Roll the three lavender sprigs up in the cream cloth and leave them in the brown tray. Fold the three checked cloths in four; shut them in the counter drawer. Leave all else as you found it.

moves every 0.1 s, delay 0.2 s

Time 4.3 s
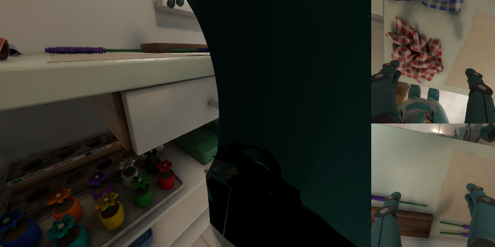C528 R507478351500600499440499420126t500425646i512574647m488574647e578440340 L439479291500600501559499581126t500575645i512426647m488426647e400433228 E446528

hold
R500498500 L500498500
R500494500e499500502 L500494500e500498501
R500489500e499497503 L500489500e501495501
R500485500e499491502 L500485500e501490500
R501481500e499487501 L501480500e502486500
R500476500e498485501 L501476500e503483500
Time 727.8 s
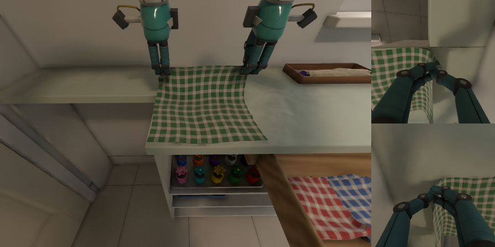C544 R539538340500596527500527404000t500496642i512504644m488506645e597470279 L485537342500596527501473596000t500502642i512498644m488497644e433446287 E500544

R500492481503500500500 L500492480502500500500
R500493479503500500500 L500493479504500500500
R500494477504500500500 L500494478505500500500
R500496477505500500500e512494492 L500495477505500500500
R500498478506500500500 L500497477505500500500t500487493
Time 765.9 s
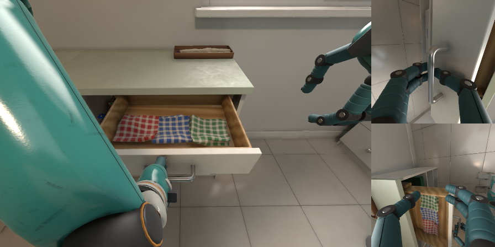C545 R561539304500594534500534406049t500466646i512533647m488533646e628464255 L488584289500579561500439579005t500511642i512489645m488489645e449483286 E500544

Lt500496500i500504500m500504500
Lt500493497i500506498m500506498
Lt500500501i500501501m500500501
Lt500497499i500502499m500502499
Lt500492497i500506498m500506498
Lt500499500i500501500m500501500
Lt500494497i500505498m500505498
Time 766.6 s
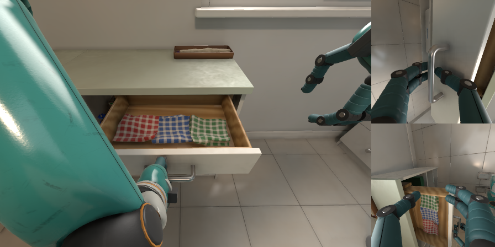C545 R561539304500594534500534406049t500466646i512533647m488533646e628464255 L488583289500579561500439579005t500511644i512489646m488489646e449483286 E500544

Lt500494497i500506498m500506498
Lt500491496i500508497m500508497
L500500500t500488494i500511495m500510495
Lm500510495
Lt500488494i500511495m500511495
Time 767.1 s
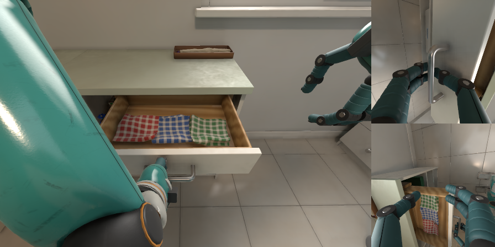C545 R561539304500594534500534406049t500466646i512533647m488533646e628464255 L488584289500579561500439579000t500505642i512493645m488493644e449483286 E500544

hold
Li500511496
hold
Lm500511496
L500499503501500500500i500511495
L500499508t500489494
L500499514501500500500t500488494i500511495m500511495
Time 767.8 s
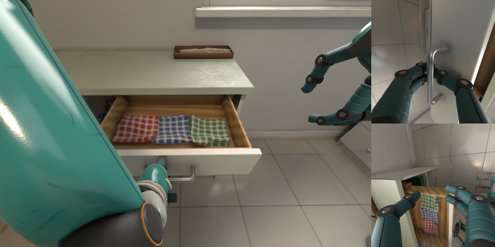C545 R561539304500594534500534406049t500466646i512533647m488533646e628464255 L488584290500579562500438579000t500502641i512496645m488495644e449483286 E500544

L500499518502500500500i500511495
L500499522503500500500e500494501
L500499524503500500500i500512495e500493501
L500499526502500500500t500489494m500512495e498494501
L500499527502500500500e497495502
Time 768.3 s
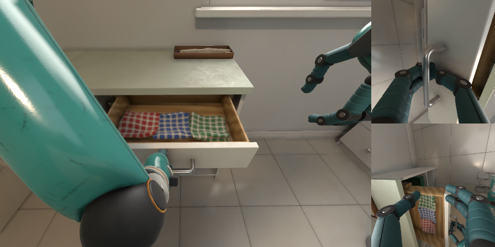C545 R561539304500594534500534406049t500466646i512533647m488533646e628464255 L488584298500576564500436576000t500501641i512496645m488496644e448482287 E500544

L500499527503500500500i500513494e498496501
L500499527503500500500t500488493e499497501
L500499526503500500500m500512494e499497500
L500499525503500500500e499499500
L501499523502500500500e499499500
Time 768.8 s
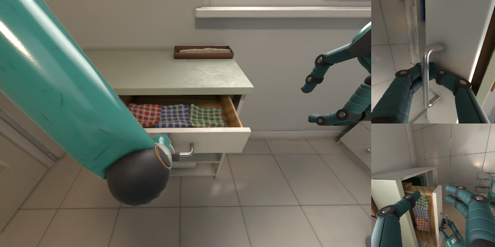C545 R561539304500594534500534406049t500466646i512533647m488533646e628464255 L487584312500573568500432573000t500501642i512496645m488496645e447480287 E500544

L501500523502500500500e500500501
L500500517502500499500e500499501
L500499508t500492496i500510496m500509496e500499500
Lt500489494i500512495m500511495
Lt500488493i500513494m500512494
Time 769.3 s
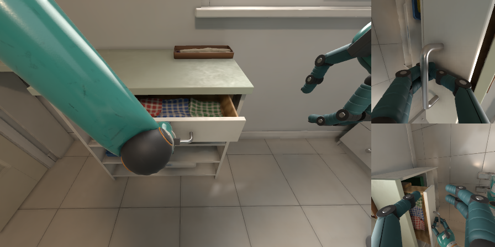C545 R561539304500594534500534406049t500466646i512533647m488533646e628464255 L487584323500570571500429570000t500501642i512496645m488496645e447480287 E500544

R500500500 L500500500m500513494
L500500504501500500500t500488493
L500500508
L500500513502500500500
L500500516503500500500
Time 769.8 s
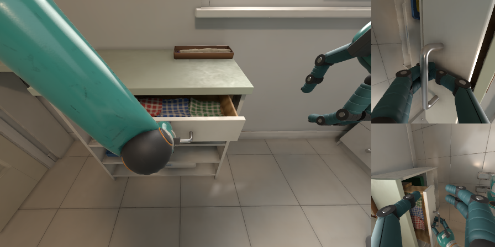C545 R561539304500594534500534406049t500466646i512533647m488533646e628464255 L487584324500569572500428569000t500500642i512496645m488496645e447481287 E500544

L500500518503500500500t500488493
L500500519503500500500e503502499
L500500520503500500500e504502499
L500500521503500500500i500513493e503504499
L500501520503500500500e502505499
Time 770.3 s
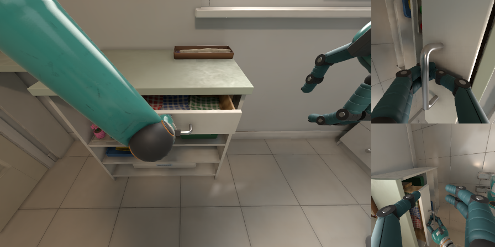C545 R561539304500594534500534406049t500466646i512533647m488533646e628464255 L487584333500565576500424565000t500500642i512496645m488497645e448482286 E500544

L500501518503501500500t500491495i500511495m500510495
L500501516503501500500t500495498i500508497m500507497
L500500515502500500500t500498500i500504499m500504499
L501500515502500500500t500502501i500501500m500501500
L501500515t500500501i500503499m500502499
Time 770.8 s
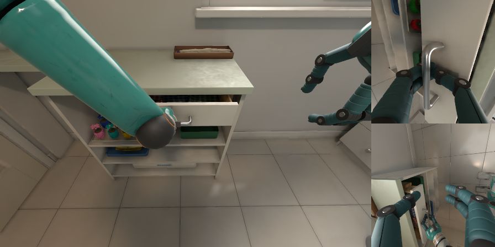C545 R561539304500594534500534406049t500466646i512533647m488533646e628464255 L487584343500561579500421561000t500501642i512496645m488496645e448485286 E500544

L500501515502500500500t500499499i500504498m500504498
L500500514t500498499i500505498m500505498
L500500512501500500500t500497499i500506498e505503499
L500500511501500500500t500496499m500506498e505502498
L500500510501500500500t500495498i500507497m500506497e503503498
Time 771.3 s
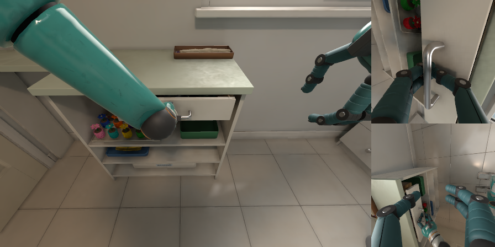C545 R561539304500594534500534406049t500466646i512533647m488533646e628464255 L487584350500559581500419559000t500501643i512496646m488496646e449487285 E500544

L500501507501500500500t500496498e502503499
L500501504t500502501i500502499m500502499
Lt500503501i500501500m500501500
hold
Lt500498499i500503499m500502499
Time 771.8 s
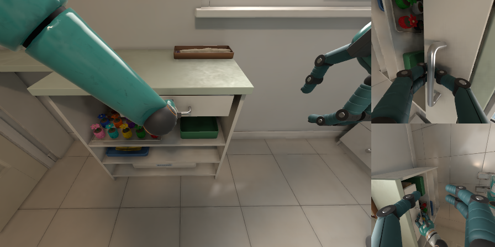C545 R561539304500594534500534406049t500466646i512533647m488533646e628464255 L487584354500557582500418557000t500504644i512496646m488496646e451489284 E500544

Lt500493497i500505497m500505498
Lt500486493i500510495m500510495
L501501499t500486492i500510494m500511495
L501501500t500486492i500510495m500510495
L501501500t500491495i500507497m500506497
L501501501t500498498i500501499m500501499
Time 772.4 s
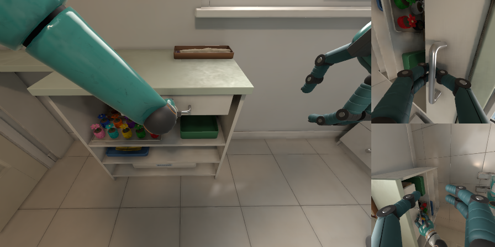C545 R561539304500594534500534406049t500466646i512533647m488533646e628464255 L487584355500557582500418557000t500503644i512498645m488498645e451489284 E500544

L500501503t500502501i500498501m500498501
L500500505t500502500
L500498505i500499500m500499500
L500499505t500501500m500499500
L500499505
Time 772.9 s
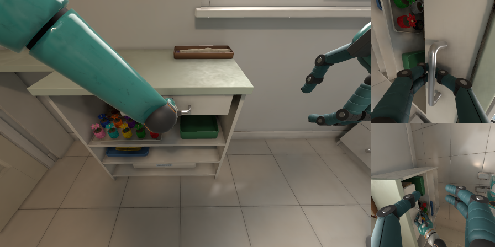C545 R561539304500594534500534406049t500466646i512533647m488533646e628464255 L487584356500558582500418558000t500504644i512496646m488496646e451489284 E500544

L500500503
Lt500499500i500501500m500501500
Lt500493497i500507497m500507497
Lt500486492i500513494m500513494
hold
Lt500492495i500508496m500508496
